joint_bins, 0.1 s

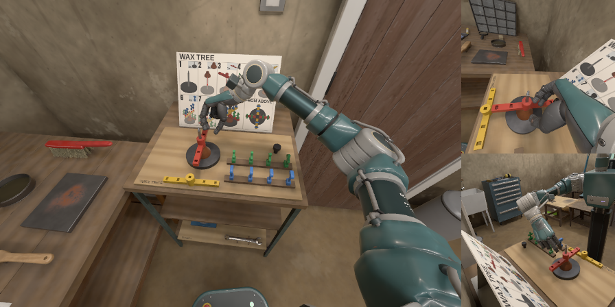R joints 75 31 -63 81 99 -70 0, 580 22 998, -32 27 -91, 62 79 2, 25, tips 15 26 124, 24 65 125, 6 66 125, -10 40 66, -22 39 59. Torso joints 655. Camera 133 -9 1374, 66 -5 -75, -8 -100 0

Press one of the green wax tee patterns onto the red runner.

126 130 131 126 134 120 111 53 128 129 128 128 128 128 128 128 128 128 128 128 128 128 128 128
